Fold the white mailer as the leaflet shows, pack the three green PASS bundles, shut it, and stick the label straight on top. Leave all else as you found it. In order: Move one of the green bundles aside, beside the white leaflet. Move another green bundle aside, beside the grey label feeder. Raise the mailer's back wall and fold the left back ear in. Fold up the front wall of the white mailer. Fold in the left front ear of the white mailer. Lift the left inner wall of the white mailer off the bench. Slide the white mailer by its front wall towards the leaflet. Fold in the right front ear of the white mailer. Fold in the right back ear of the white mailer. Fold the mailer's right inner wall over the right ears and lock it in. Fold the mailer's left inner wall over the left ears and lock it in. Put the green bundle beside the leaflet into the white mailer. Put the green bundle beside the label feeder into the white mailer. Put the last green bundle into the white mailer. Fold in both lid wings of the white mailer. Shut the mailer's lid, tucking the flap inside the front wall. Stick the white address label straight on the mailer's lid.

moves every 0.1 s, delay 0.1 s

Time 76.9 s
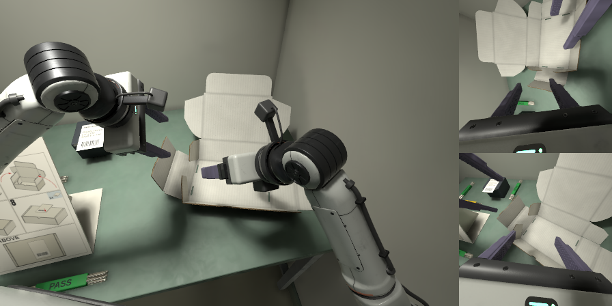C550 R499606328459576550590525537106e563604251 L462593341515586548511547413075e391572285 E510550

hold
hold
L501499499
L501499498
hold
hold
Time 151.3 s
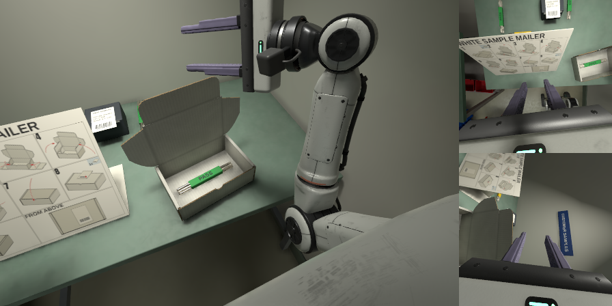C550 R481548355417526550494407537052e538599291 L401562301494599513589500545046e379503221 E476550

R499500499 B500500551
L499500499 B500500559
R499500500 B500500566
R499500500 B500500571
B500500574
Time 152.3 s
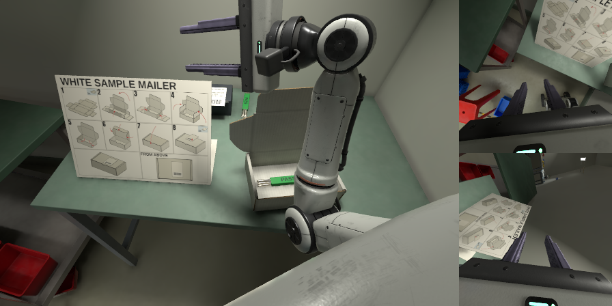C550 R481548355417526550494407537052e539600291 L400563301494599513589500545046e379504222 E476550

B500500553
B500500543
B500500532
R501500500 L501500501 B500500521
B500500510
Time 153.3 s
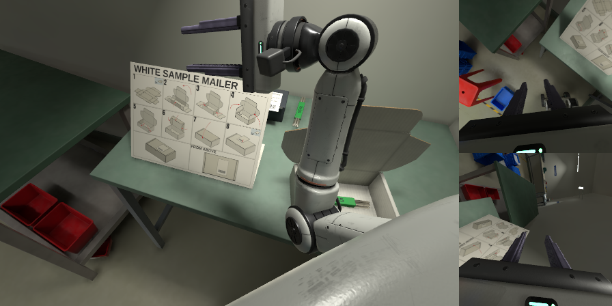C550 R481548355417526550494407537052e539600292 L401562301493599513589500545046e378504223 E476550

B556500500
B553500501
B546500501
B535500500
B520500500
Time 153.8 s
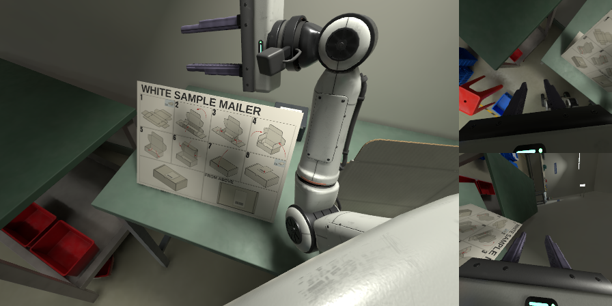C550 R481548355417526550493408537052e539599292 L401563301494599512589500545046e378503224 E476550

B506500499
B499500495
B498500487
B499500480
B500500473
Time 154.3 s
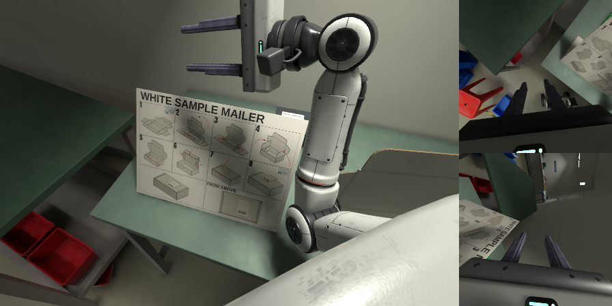C550 R481548355417526550494407537052e540600291 L401562301494599513589500545046e379503224 E476550

R501500500 L501500501 B501500466
B501500459
B501500452
B500500446
R501500500 B500500441
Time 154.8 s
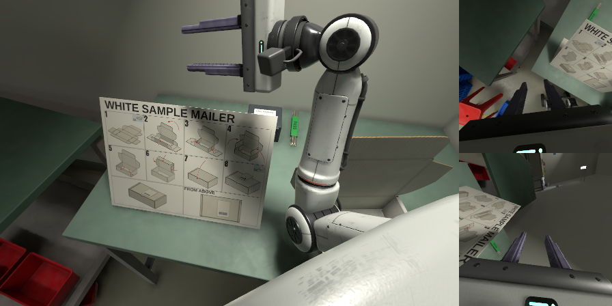C550 R481548355417526550494407537052e541599290 L401563301494599513589500545046e379503226 E476550

B500500437
B500500433
B500500428
L501500500 B500500425
B500500422
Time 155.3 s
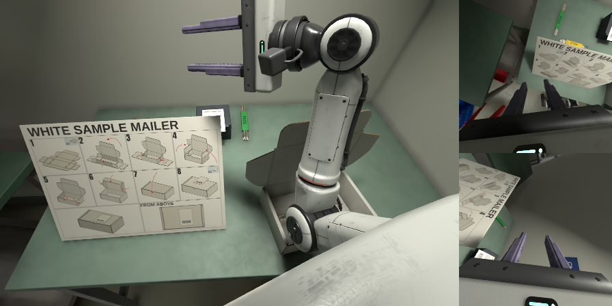C550 R481548355417526550494407537052e539600291 L401563301494599512589500545046e379503223 E476550

B500500420
B500500419
B500500419
B500500419
R501500500500501500500 B500500419
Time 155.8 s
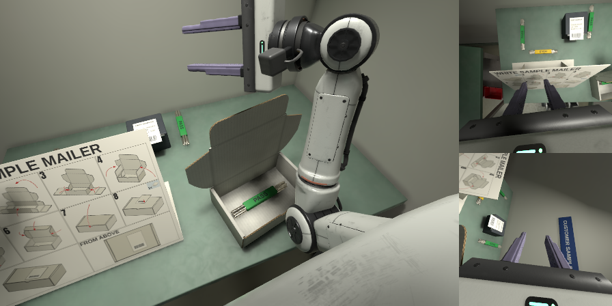C550 R481548355417526550494407537052e542600290 L401563301494599512589500545046e379503227 E476550

B500500420
B500500422
R499499500 B500500425
B500500429
B500500433
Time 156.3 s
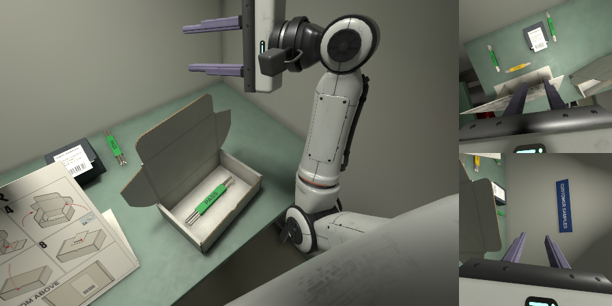C550 R482548355418526551494407537052e541600290 L401563301494599512589500545046e379503227 E476550

B500500437
B500500442
B500500447
B500500453
B500500460
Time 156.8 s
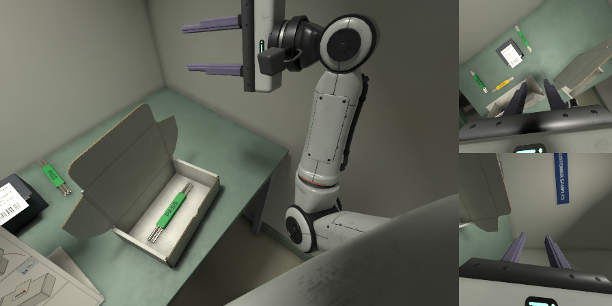C550 R481548355418526551494407537052e540600291 L401563301494599512589500545046e379503225 E476550

R499500500 L499500499 B500500466
B500500473
B500500480
R499500499500499500500 B500500488
L499500499
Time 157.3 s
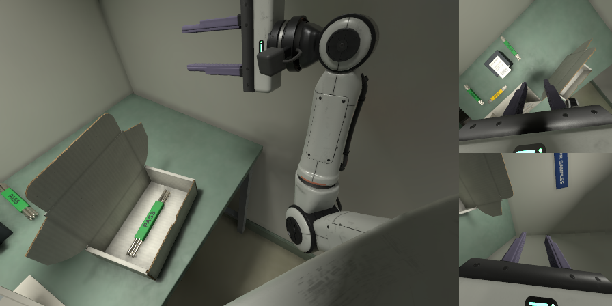C550 R481548355418526550494407537052e539599291 L401563301494599512589500545046e379503223 E476550

R499500500
hold
hold
hold
E508500
E530500
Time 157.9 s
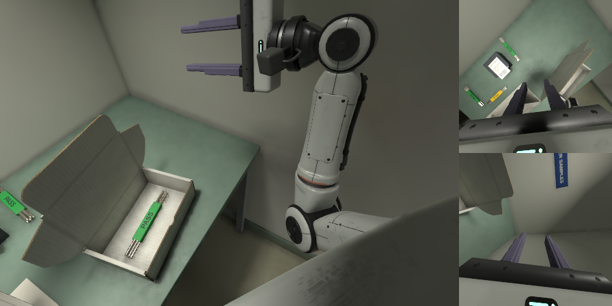C550 R481548355417526550494407537052e539599291 L401563301494599513589500545046e379504223 E476550

E560500
E584500
E589500
E571500
hold
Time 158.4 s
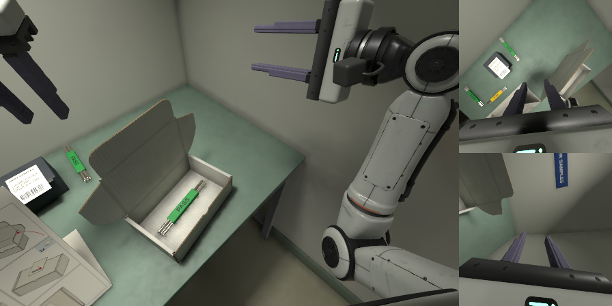C550 R525548354440526576507407537052e557599274 L431563331498599514599500511046e383504265 E496550

hold
hold
hold
hold
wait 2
L490517512502496501500
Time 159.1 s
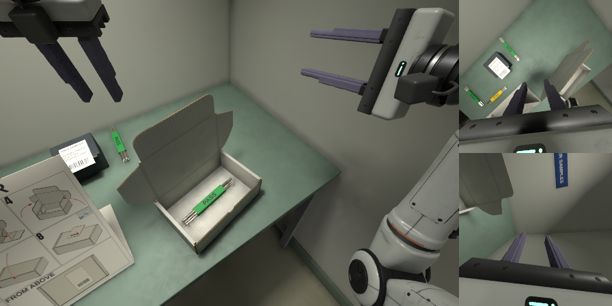C550 R537548350448526581511407536052e561599268 L441563338500599514600500501046e387504277 E502550

L480535524503491501500
L476542528504490501500
L476541528504490501500
L477540527504490501500e500514507
L477540527504490501500e501513507
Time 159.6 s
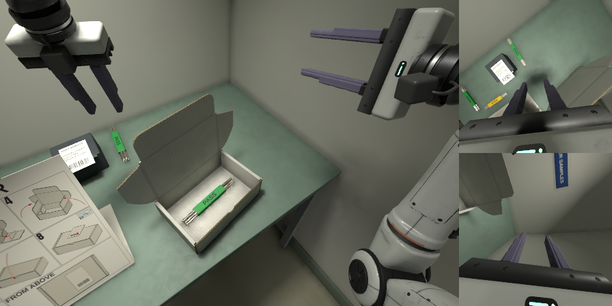C550 R537548350448526581511407536052e561599268 L432579349496598519599501516046e386511280 E502550

L477540528505490501500e503515509
L477540527505490501500e504517510
L477540527505490501500e506517511
L476540527505490501500
L477540528505490501500
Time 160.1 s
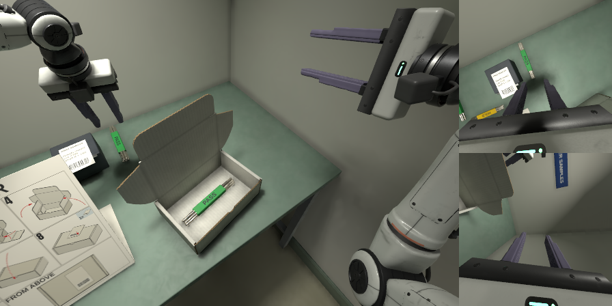C550 R537548350448526581511407536052e561599268 L419602364490597524594501535046e388519285 E502550

L477540528504490502500
L478538527504490502500
L480534524504491501500
L487522515503494500500
L495509507502498500500
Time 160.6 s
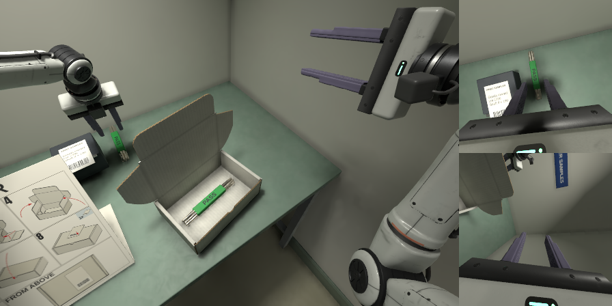C550 R537548350448526581511407536052e561599268 L405625379482594528585501553046e396534293 E502550

hold
hold
hold
L500500501
Le502497501
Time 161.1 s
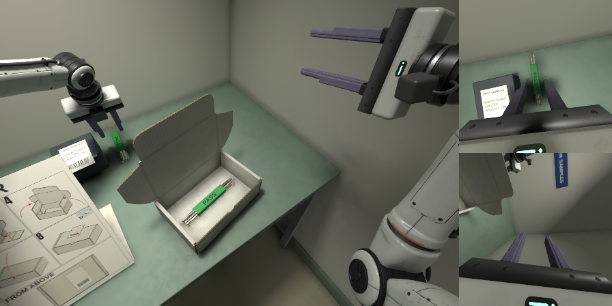C550 R537548350448526581511407536052e561599268 L405626380482594529585500553046e397534294 E502550

hold
hold
L498514502
L497528506500499500500
L496532507
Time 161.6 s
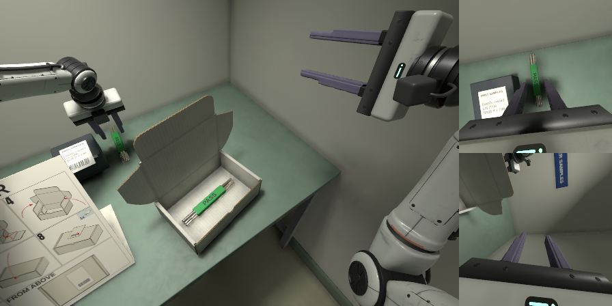C550 R537548350448526581511407536052e561600268 L404630381482594529584500554046e398536295 E502550

L496528507
L496524506
L497520506
L498511504
hold
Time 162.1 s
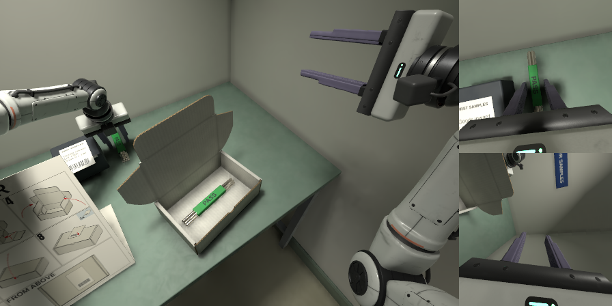C550 R537548350448526581511407536052e561600267 L402644384482594528584500554046e406548298 E502550

hold
L500499500500500500460
L500500500500500500460
L500500500500500500460
L500500500500500500467
L500500500
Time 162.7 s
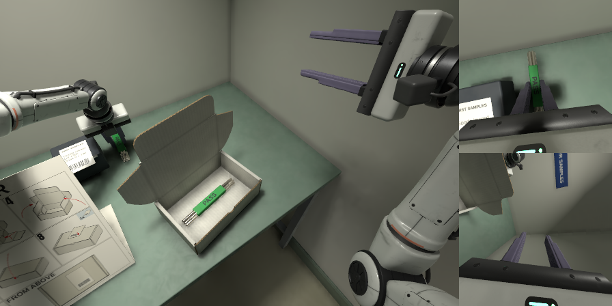C550 R537548350448526581511407536052e561600267 L402644384482594529584500554024e406548298 E502550

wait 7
L501487499
L503474497500501501500e488477497
L508465493501504501500e482468494
L516463487500509501500
L523461483500514501500
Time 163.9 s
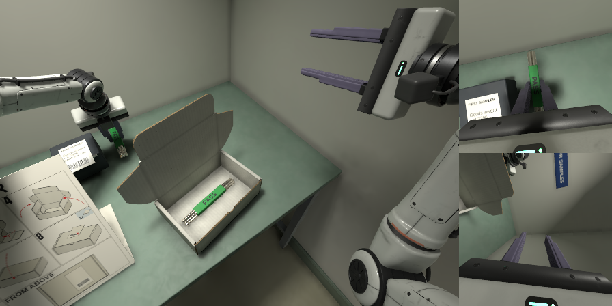C550 R537548350448526581511407536052e561599268 L405633382482594530587501550025e399536295 E502550

L528460481500518501500
L531460479500520502500
L532460478500520502500
L533460478500520502500e487478485
L533460478500520502500e490478486
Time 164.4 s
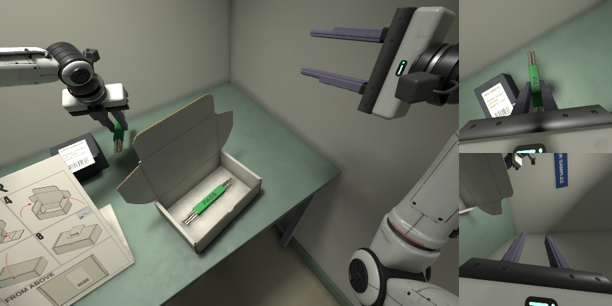C550 R537548350448526581511407536052e561599268 L419614372489593535598503521025e390525288 E502550

L533460478501521502500e492482488
L533460478501521501500e493483488
L532459478500520501500
L532460478500520502500
L533460477501521502500
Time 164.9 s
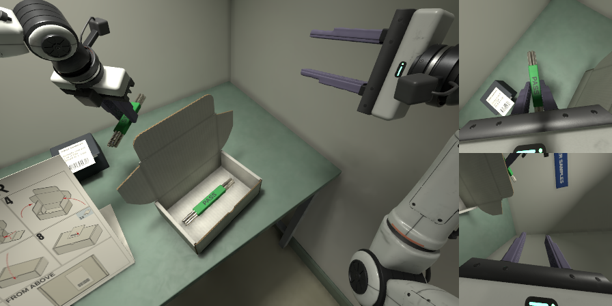C550 R537548350448526581511407536052e561600268 L438590358502593538598507479025e385514280 E502550

L533459477501521502500
L533459477500520502500e503483495
L533461477500520502500e506482497
L533464476500519501500e507485498
L535468474498518499500e509487501
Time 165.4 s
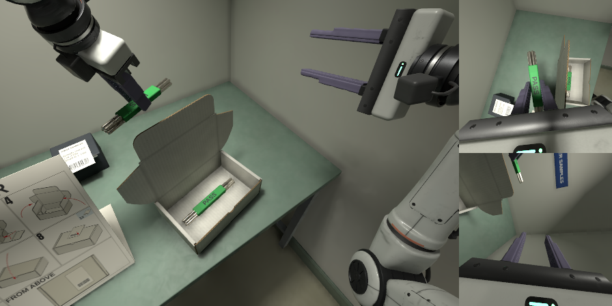C550 R537548350448526581511407536052e561600268 L454571346511593536584511447025e386507278 E502550

L537478470493514497500e511489505
L539489467490510496500
L536503469490506496500
L532516473492503496500
L524531482496501497500
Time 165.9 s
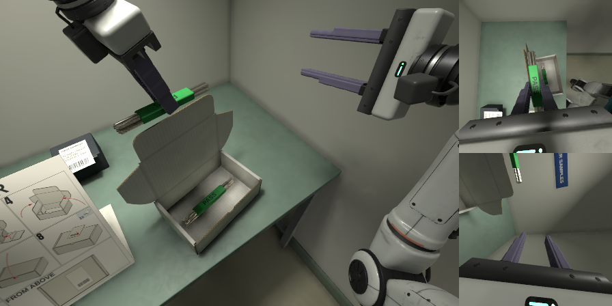C550 R537548350448526581511407536052e561599268 L474563330523595520569499428025e392502281 E502550

L518541489e507509511
L515547493501499499500e509510512
L514548494502498500500e512511514
L513548494502498500500e513512515
L513547494502499500500e515514516
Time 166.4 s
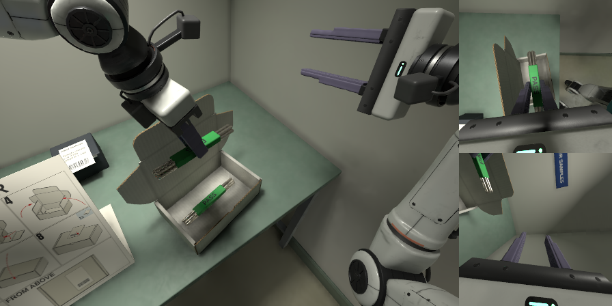C550 R537548350448526581511407536052e561599268 L486588323524595519570496429025e400509290 E502550

L513547494503499500500e519517517
L513548494503498500500e520519517
L512546495502498500500e522523517
L511541496502499500500e520524515
L507526497e511515508
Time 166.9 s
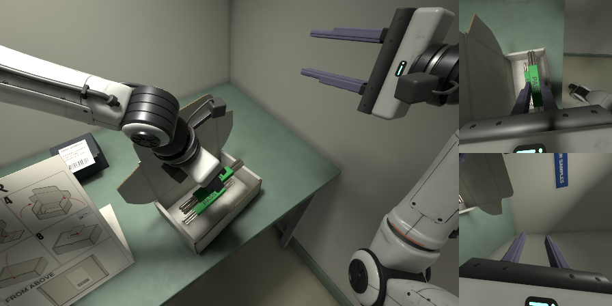C550 R537548350448526581511407536052e561599268 L492612320524594523572499431025e408517298 E502550

L502510498
L500501500
hold
hold
L500513500
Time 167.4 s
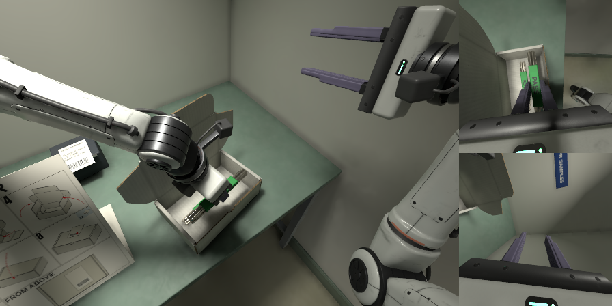C550 R537547350448526581511407536052e561599268 L494619319524594525572500431025e412521300 E502550

L500526500
L500532500
L500530500
L500528499e508517504
Re500499498 L500525499
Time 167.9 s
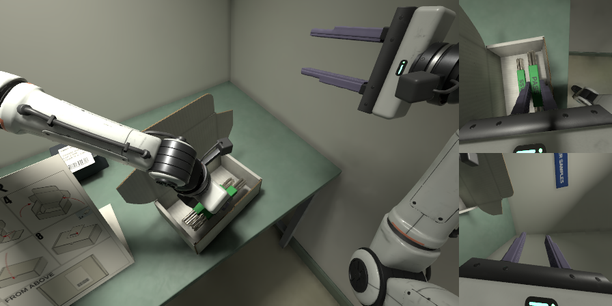C550 R537547350448526581511407536052e561599268 L494633319524594525572500431025e414531302 E502550

L499520499
L500514500
L500505501
hold
hold
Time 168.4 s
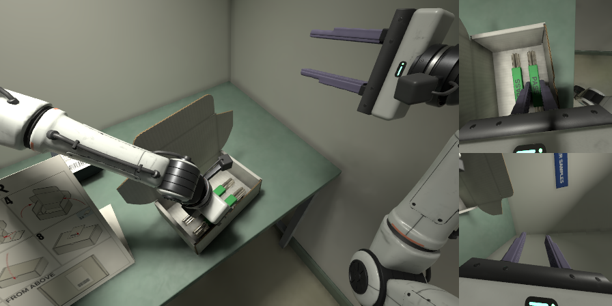C550 R537548350448526581511407536052e561600268 L495643320524594525572500431025e416538303 E502550

L500500500500500500510
hold
L500500500500500500513
hold
hold
hold
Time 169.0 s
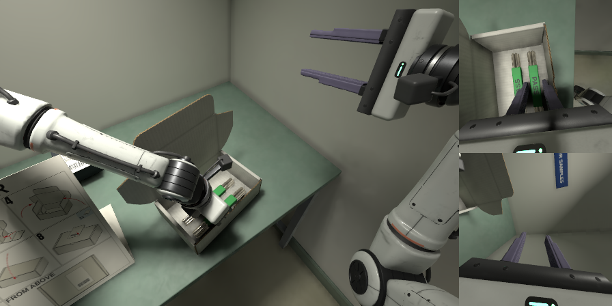C550 R537548350448526581511407536052e561600268 L495643320524594525572500431038e416538303 E502550

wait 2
L500484500
L500467500
L499455500500499500500e493466496
L497450501499497500500e491463493
L494447503499495500500e488465490
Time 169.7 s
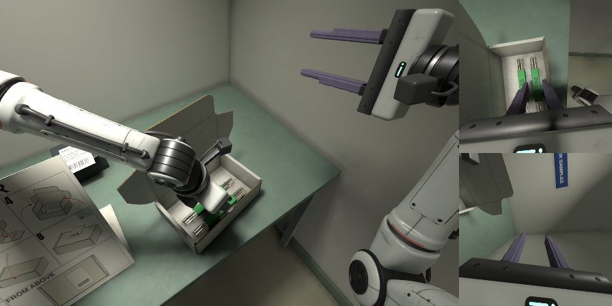C550 R537548350448526581511407536052e561600268 L494628320524594525573500432038e413529302 E502550

L490447503498493500503e485467487
L488447504497491499500e483469484
L488447505497490499504e484472483
L488447506497491499500e484475482
L488447505497491500500
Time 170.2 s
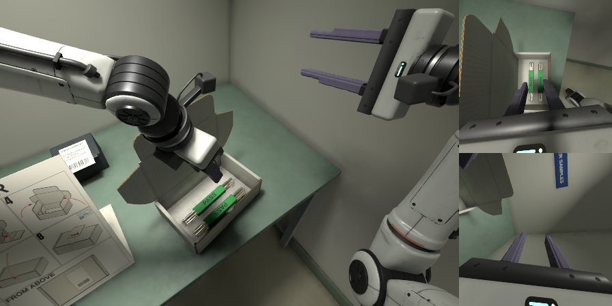C550 R537548350448526581511407536052e561600268 L488595322521595525584496445042e403508292 E502550

L488447505498490500500
L488447505498490499500
L487450506497491499500e492483484
L485454506497492500504e495484486
L482462506496493501500e494489488
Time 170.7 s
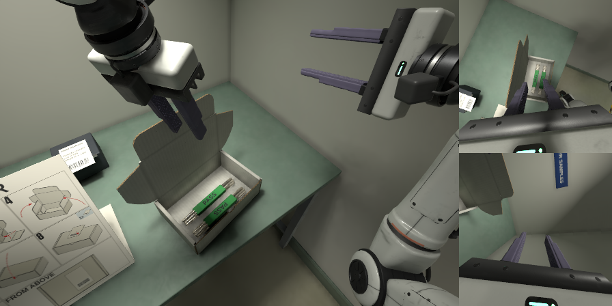C550 R537548350448526581511407536052e562599268 L481569325518595524591492460042e398500285 E502550

L478470506495494501500
L474478506495494501500
L471486506495495502500
L468495507494497503500
L465503507493498503500
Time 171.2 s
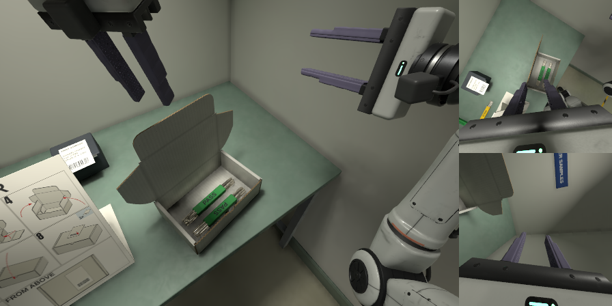C550 R537548350448526581511407536052e561599268 L465555328514598515595491471046e393498279 E502550

L461512507492499503500e489509496
L457519507492500504500
L455524507492501504500
L454528506492501504500
L452528505493499504500e488514495
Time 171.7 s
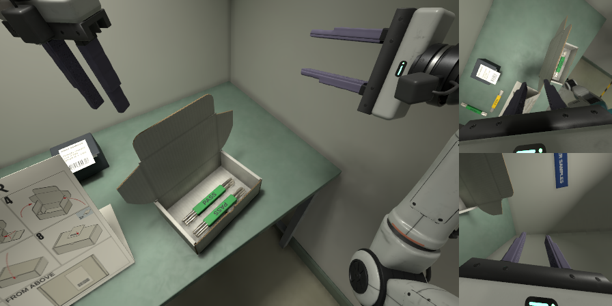C550 R537548350448526581511407536052e561599268 L442566332508600499596492472046e386507277 E502550

L452527502494498504500e488512493
L453526500495497504500e487514492
L453526499496495504500e486515490
L453526498498494503500e485514487
L453525496499493503500e485512484
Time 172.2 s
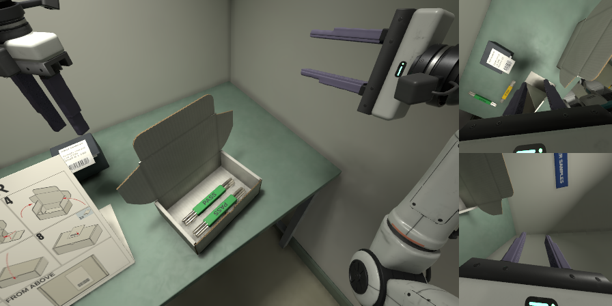C550 R537548350448526581511407536052e561600268 L415581332502600491598496480046e378515272 E502550

L453524493500491503500
L453523491501490503500
L453523490501489503500
L454522490502488503500
L454522489503488503500
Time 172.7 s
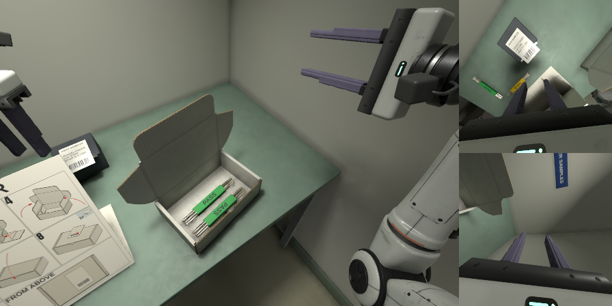C550 R537548350448526581511407536052e562599268 L389594327499600492600501499046e370523260 E502550

L453522488502488503500
L453523489502488503500
L453523490502488503500
L453522489502488503500
L453522489503488503500
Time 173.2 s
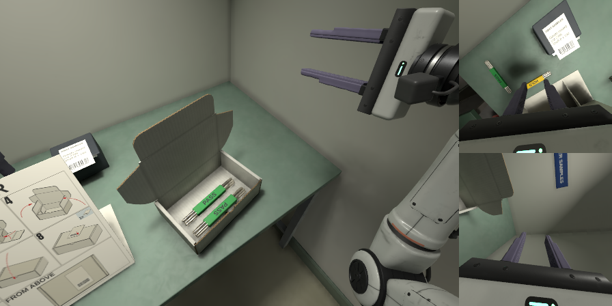C550 R537548350448526581511407536052e561599268 L365606322496600495598505520046e365529251 E502550

L452522489503488503500
L452522488502488502500
L453522489502488503500
L454522489503488503500
L455522489503489503500
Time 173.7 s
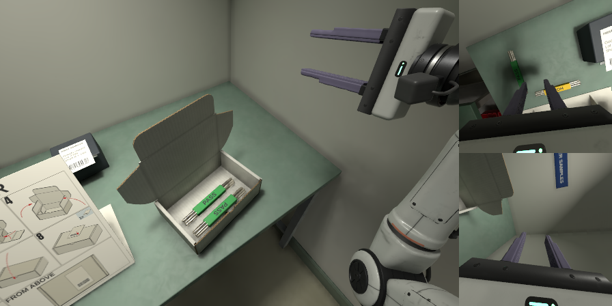C550 R537548350448526581511407536052e561599268 L339618315493600498590507543046e364534246 E502550

L459520490502490503500
L474512495501494502500
L489504498
L497501500501499501500
hold
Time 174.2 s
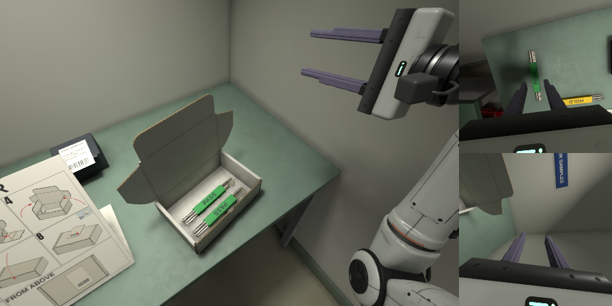C550 R537548350448526581511407536052e561599268 L324625312490600500584508554046e364535249 E502550

hold
hold
L499514500
L497528500
L496532499
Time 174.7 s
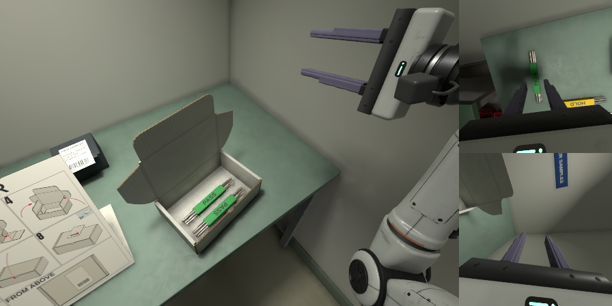C550 R537548350448526581511407536052e561599268 L323631312490599500584509554046e365537251 E502550

L497529500500499500500
L497525500
L498521500
L499512500
L500504500
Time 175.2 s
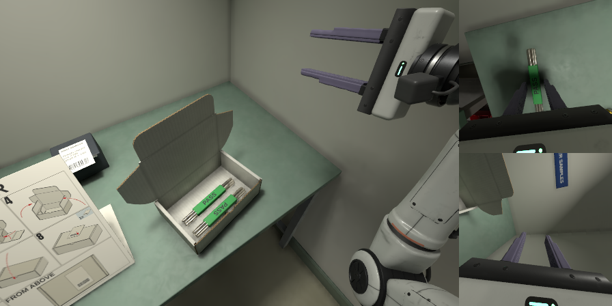C550 R537548350448526581511407536052e562599268 L322644312490599500583509555046e368542257 E502550

hold
hold
L499500500500500500460
L499500500500500500460
L500500500500500500460
L501500500500500500462
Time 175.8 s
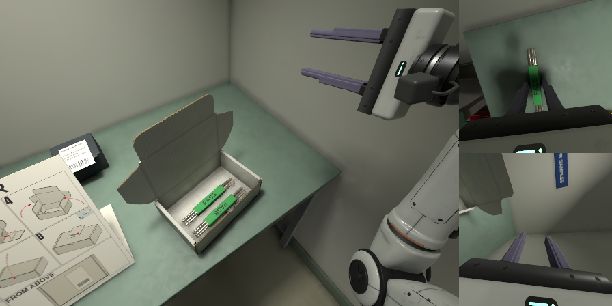C550 R537548350448526581511407536052e561599268 L322644312490599500583509555027e368542258 E502550

hold
hold
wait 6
L500489500
L503475500499501500500
L510466502499505501500
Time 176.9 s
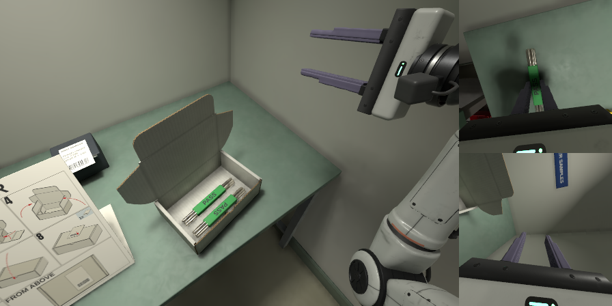C550 R537548350448526581511407536052e562599268 L322642311490599500583509555025e367541256 E502550

L519464504498510503500
L529465507497515504500
L536465509496518504500
L539465509495520505500
L540465509495520505500
